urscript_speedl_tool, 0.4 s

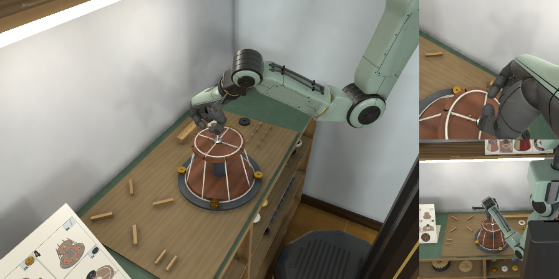R -31 561 726, 2 100 1, -74 0 67, 4, tips 22 40 128, 24 73 131, 8 52 89, -13 49 79. Base. Camera 779, -3 63 77, 100 5 0

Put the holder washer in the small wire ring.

speedl(in_tool([-0.016, 0.015, -0.020, 0.02, 0.03, 0.09]), a=5)
rq_move(246)
set_thumb([0.000, 0.000, 0.000])
set_index([0.000, 0.000, 0.000])
set_middle([0.000, 0.000, 0.000])
set_ring([0.000, 0.000, 0.000])
set_base([0.000, 0.000, 0.000])
